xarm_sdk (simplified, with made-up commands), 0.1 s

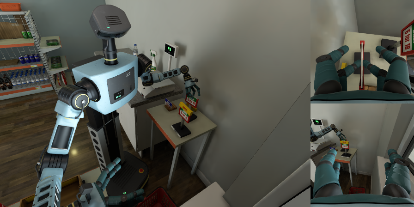R 430 -334 394, 29 95 -7, 96 -29 5, 112, tips 19 -66 131, 19 66 131, -19 66 131, -19 -66 131. L 371 508 220, 60 -22 -76, -36 -93 -1, 60, tips 19 38 131, 19 -38 131, -19 -7 128, -19 6 128. Base. Camera 606 -491 865, -40 69 -60, 84 54 5
right.set_servo_cartesian([430.4, -333.7, 394.0, 145.1, -85.1, 107.9])
right.set_gripper_position(850)
right.move_thumb(18.6, -65.8, 131.2)
right.move_index(18.6, 65.7, 131.2)
right.move_middle(-18.6, 65.7, 131.2)
right.move_ring(-18.6, -65.7, 131.2)
left.set_servo_cartesian([371.4, 507.8, 220.2, -179.3, -40.1, -21.3])
left.set_gripper_position(455)
left.move_thumb(18.6, 37.9, 131.4)
left.move_index(18.6, -38.2, 131.2)
left.move_middle(-18.6, -7.1, 127.8)
left.move_ring(-18.6, 6.2, 127.6)
base.move(0.0, 0.0, 0.0)

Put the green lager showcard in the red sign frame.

right.set_servo_cartesian([430.2, -333.5, 394.2, 144.9, -85.1, 108.0])
left.set_servo_cartesian([371.2, 507.7, 217.7, -179.2, -40.0, -21.3])
left.set_gripper_position(459)
left.move_thumb(18.6, 38.1, 131.4)
left.move_index(18.6, -38.2, 131.0)
left.move_middle(-18.6, 13.6, 115.0)
left.move_ring(-18.6, -14.3, 115.0)
